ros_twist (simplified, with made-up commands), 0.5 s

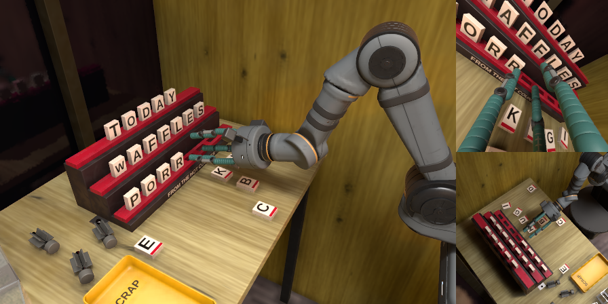R 752 38 97, 95 -3 -32, 32 -5 95, 49. Base. Camera 323 637 571, 41 -72 -55, -87 -50 0

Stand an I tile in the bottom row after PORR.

twist: {linear: {x: -0.008, y: -0.215, z: -0.009}, angular: {x: 0.07, y: 0.67, z: -0.16}}
gripper: {position: 0.049}
cmd_vel: {linear: {x: 0.000, y: 0.000}, angular: {z: 0.000}}
